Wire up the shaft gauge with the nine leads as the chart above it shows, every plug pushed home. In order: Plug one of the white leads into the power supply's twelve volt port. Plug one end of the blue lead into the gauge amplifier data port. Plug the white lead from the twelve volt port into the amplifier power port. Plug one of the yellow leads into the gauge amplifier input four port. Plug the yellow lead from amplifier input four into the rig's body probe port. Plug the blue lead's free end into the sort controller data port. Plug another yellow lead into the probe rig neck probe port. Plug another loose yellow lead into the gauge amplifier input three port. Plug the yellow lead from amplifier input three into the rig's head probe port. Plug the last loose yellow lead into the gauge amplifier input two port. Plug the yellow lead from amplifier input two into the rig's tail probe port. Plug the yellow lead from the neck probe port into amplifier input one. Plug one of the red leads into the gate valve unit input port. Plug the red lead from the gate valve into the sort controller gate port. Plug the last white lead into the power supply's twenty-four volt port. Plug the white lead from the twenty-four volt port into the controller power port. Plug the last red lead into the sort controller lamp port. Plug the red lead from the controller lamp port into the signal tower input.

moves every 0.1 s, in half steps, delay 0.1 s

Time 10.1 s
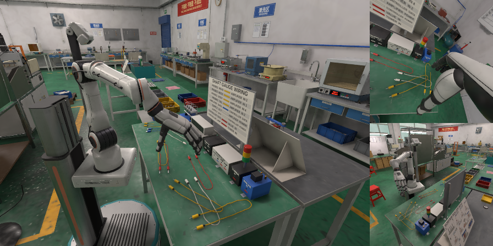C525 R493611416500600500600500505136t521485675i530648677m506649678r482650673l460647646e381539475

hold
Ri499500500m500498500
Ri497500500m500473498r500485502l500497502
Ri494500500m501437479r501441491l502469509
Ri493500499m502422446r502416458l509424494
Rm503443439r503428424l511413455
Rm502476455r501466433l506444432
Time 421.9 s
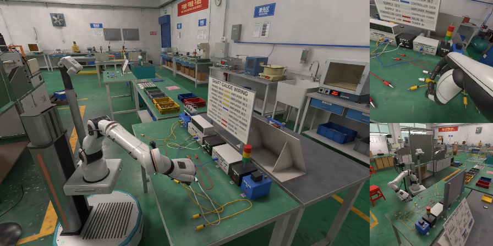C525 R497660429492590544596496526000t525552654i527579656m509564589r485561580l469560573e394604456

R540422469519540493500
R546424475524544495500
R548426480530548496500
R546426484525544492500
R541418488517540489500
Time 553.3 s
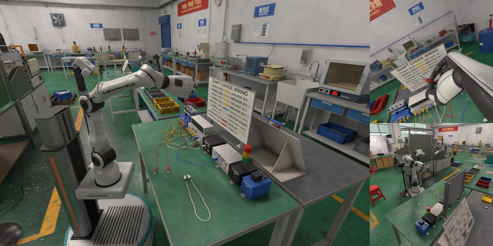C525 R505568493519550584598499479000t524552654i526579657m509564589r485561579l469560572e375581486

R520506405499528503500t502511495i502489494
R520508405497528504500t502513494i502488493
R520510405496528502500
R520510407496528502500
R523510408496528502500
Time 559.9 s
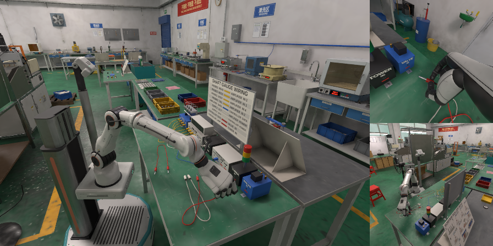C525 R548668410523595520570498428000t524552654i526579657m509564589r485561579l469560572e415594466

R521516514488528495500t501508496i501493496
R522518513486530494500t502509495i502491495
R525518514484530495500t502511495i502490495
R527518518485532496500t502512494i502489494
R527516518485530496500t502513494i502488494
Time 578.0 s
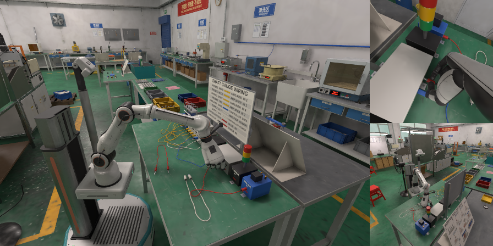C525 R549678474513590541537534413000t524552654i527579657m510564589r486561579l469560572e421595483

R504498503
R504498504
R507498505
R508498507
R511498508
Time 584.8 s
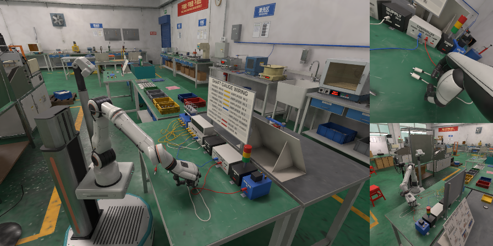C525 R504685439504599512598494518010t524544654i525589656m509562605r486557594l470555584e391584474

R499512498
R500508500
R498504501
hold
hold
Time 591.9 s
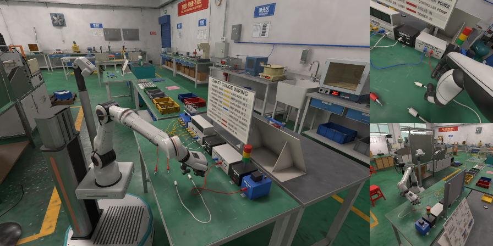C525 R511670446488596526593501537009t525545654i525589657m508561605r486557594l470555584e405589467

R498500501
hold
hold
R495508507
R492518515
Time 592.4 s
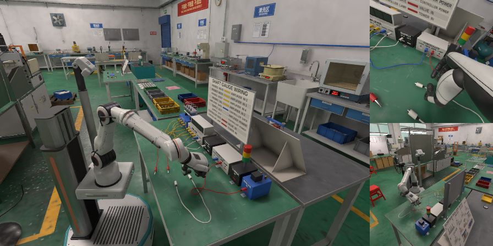C525 R512671447488595527593501538009t525545654i525589657m508561605r486557594l470555584e405589467

R489528523
R488534526
R488540524
R489542519
R494536510499500498500
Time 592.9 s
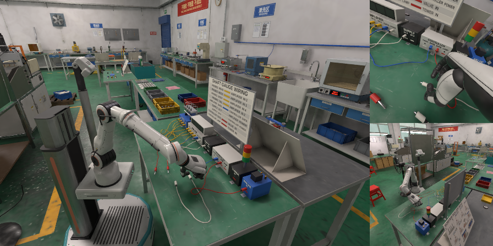C525 R509680453488595527592501538009t525545654i525589657m508561605r486557594l470555584e403588469

R496530504
R498522501
R498514501
R498510501
R498506501
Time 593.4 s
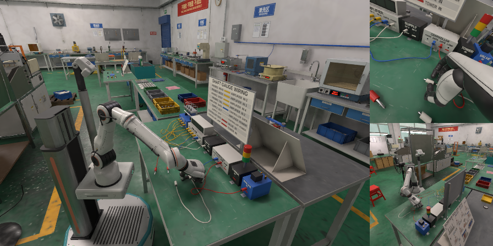C525 R509687454489596527592500538009t525545654i525589657m508561605r486557594l470555584e404589468

R497504499
Rt499502500i500497500
Rt499504500i500495500
hold
Rt500503501i501496501
Rt500502501i501496501
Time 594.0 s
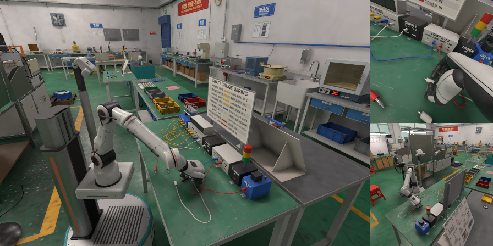C525 R509687454489596527593500538003t524549654i525585656m508561605r486557594l470555584e404589468

Rt500502500i500495500
Rt500503500i500495500
Rt500500499i500498499
Rt500505498i501494497m500500497r500500497l500501497
Rt501509495i502490494m501500495r500500496l501500496
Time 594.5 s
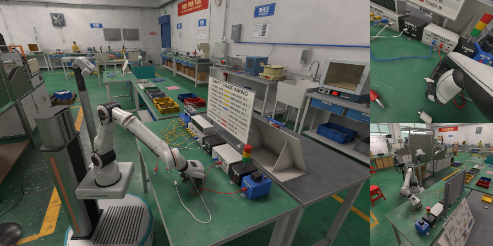C525 R509687454489596527593500538000t525550654i526581657m508561605r486557594l470555584e404589468

Rt501511495i502489494r500500496l501501496
Rt501512496i502489495m500500495r500500496l501501496
Rm500500496r500500496
Rm500500496r500501496l501501497
Rm500500496r500501496l500501497
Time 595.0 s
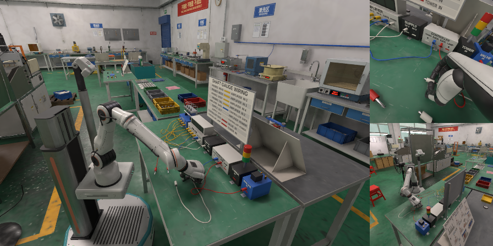C525 R509687454489596527593500538000t525551653i526579656m509562597r486557587l470557578e404589468

Rm500500496r500501496l500501497
Rm500500496r500501496l500501497
R499498503m500501496r500501496l500501497
R496480511
R494458523m500502498r499502498l500501498
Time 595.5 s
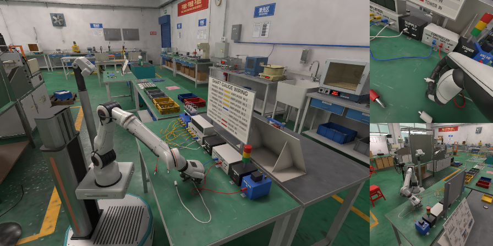C525 R509687454489596527593500538000t524552654i526580656m509562591r486558582l469559573e404588469

R488446548t501509496i501490495m500502498r499502498
R483446573500500500500t501508496i501491495
R480454584501508502500t502509496i502490495r500502499
R481462583500518504500t502511495i502489494
R486468565498530505500
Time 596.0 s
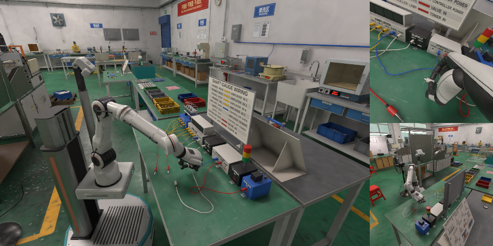C525 R505674471489596527594501533000t524552654i526580656m509564588r486561579l469560572e390583479

R493472548497540508500t502512495i502488494
R505476540498546510500
R517482538498546510500
R522488540498546510500
R522492540500544509500
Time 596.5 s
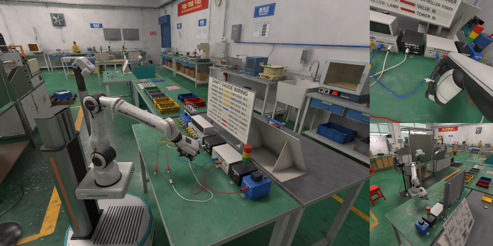C525 R507668484491595529599511495000t524552654i526579656m509564588r486561579l469560572e380582485

R525494541502546508500
R524496539502544508500
R524498539502544508500
R525500541503546510500
R525504541504546509500
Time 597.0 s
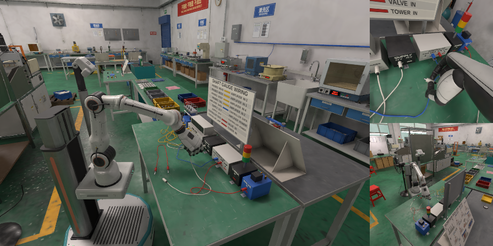C525 R514668495497594533587519454000t524552654i526579656m509564588r486561579l469560572e384582486

R525506541504548509500
R522508540506546508500
R522514538508546507500
R521524532508546507500
R519534524508546507500
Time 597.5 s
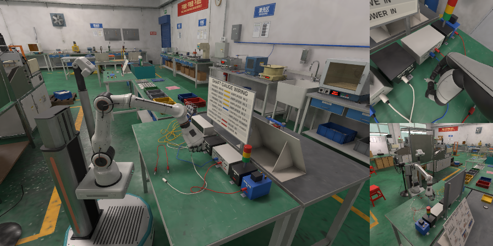C525 R520670505505592538560528425000t524552654i526579656m509564588r486561579l469560572e392583489

R521534519508542507500
R523526515506532504500
R524520512505520502500
R523516511503510501500
R513508504
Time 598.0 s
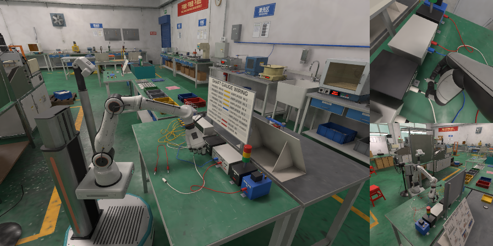C525 R528678511514590541530535411000t524552654i526579656m509564588r486561579l469560572e406588493

R503500501502500499500i502489494
Rt502510496i502490495
R499498498t501506498i501493497
Rt501505498i501494497
Ri501494497
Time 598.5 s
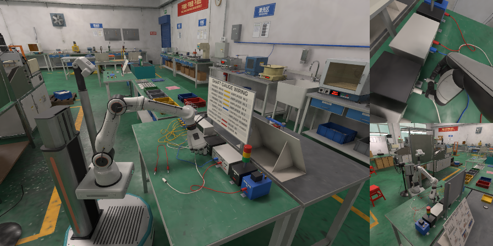C525 R529679512514590541529536411000t524551654i526580657m509564588r486561579l469560572e406588493

hold
hold
R507494501494504501500
R516490505489506501500
R517492507t501506497
R512496505t501508497i501492496
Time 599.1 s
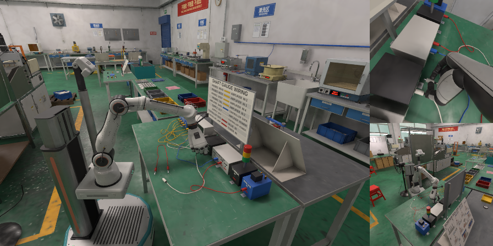C525 R532678512515592537527532409000t524551654i526580657m509564588r486561579l469560572e410589495

R508498503t502509496i502491495
R506498504t501506498i501494497
R506498504
R505498502
Rt501507497i501493497
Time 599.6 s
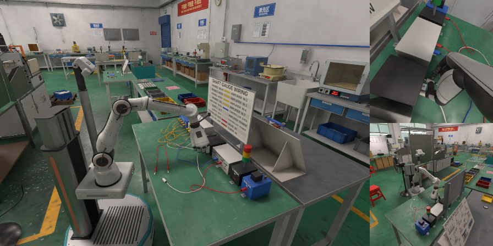C525 R534678513514592536527532409000t524552654i526579657m509564588r486561579l469560572e412591496

Rt502508497i502492496
Rt502509496i502491495
Rt502511495i502489494
Rt503512494
Ri502488493
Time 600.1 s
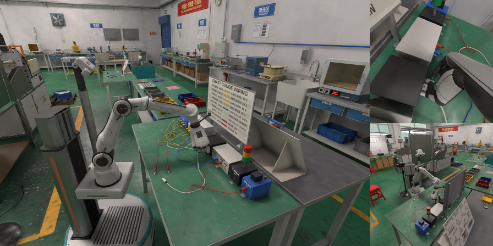C525 R535678513515592537527532409000t524552654i526579657m509564588r486561579l469560572e412591496

R502498499
R504498500
hold
hold
hold
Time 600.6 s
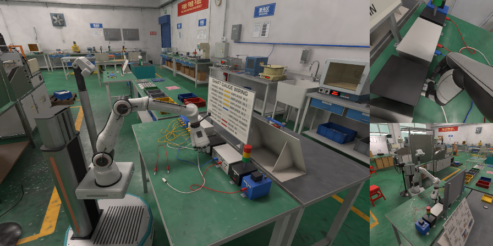C525 R535678514515592537527532409000t524552654i526579657m509564588r486561579l469560572e412591496

R504498498499494498500t503515493i503486492
R504498498497488495500
R504498498497488495500
R503498501497488495500
hold
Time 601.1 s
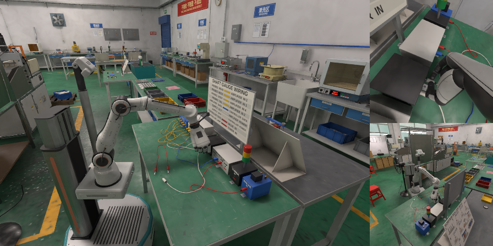C525 R535678513515592536536529411000t524552654i526579657m509564588r486561579l469560572e410590495

R504496503i502485491
hold
hold
R504496504
R508496507
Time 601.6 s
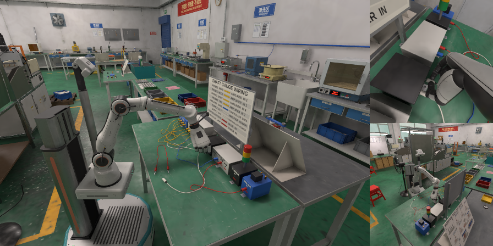C525 R535678513515592536537529412000t523553654i526579657m509564588r486561579l469560572e410590495

R511496508
R511496508
R512496510
R512498510
R508498507500498500500
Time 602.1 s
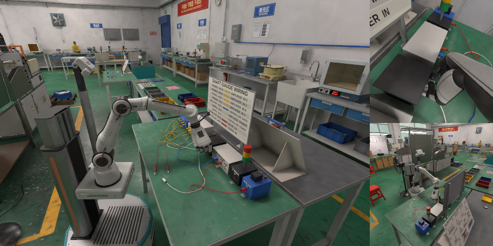C525 R537678514515592536537529412000t522553654i526579657m509564588r486561579l469560572e412590496

hold
hold
R501498502
R496498497500500500500t504510495i502489494
Rt501503498i501496498
R497500499t499500500i500501500
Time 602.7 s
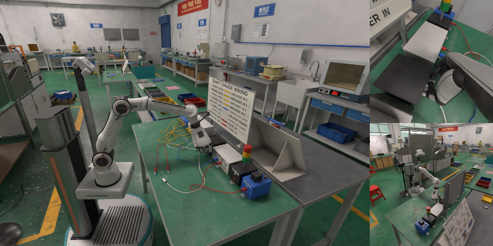C525 R537678514515592536537529412000t523552654i526579657m509564588r486561579l469560572e411590495

Rt499499500
Rt499498500i499502500
Rt500497500i500502500
Rt500494501i499507500m500499503r500499502l500499502
R497498499t501492501i499509500m500499508r500500505
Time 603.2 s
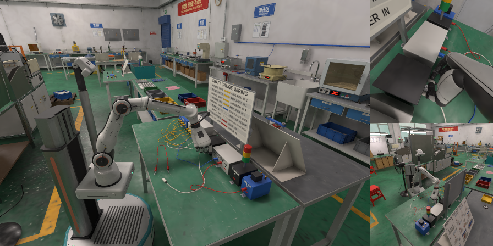C525 R537678514514592536537529412004t522548654i525583657m509564589r486561580l469559572e411590495

Rt501495501i499507500m500499508r500497508l501497507
Rt502499500i500502500m500500509r500499504l502496506
R496494497m500500508r500496506l501498507
R489476487500498500500m500499507r500498507l501499505
R479458477499494498500i500499500m500499505l500501504
